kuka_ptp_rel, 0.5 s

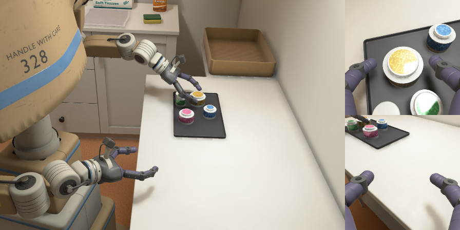R joints -15 7 -16 111 -39 -19 94, 328 -4 884, 54 78 -30, 82 -57 0, 78, tips 0 -48 146, 0 46 147. L joints -23 16 20 119 -26 -38 120, 392 402 862, 82 4 -57, 5 -100 0, 72, tips 0 45 146, 0 -44 147. Torso joints 540. Base. Camera 555 -658 1544, -18 79 -59, 96 26 5

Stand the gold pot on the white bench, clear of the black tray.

R: GRIP(77.9)
L: PTP_REL {A1 0.16, A2 -0.74, A3 -0.48, A4 -2.00, A5 1.30, A6 1.55, A7 -2.09}
L: GRIP(53.6)
L: SET_thumb({thumb_x 0.0, thumb_y -7.6, thumb_z 0.0})
L: SET_index({index_x 0.0, index_y 7.2, index_z 0.0})
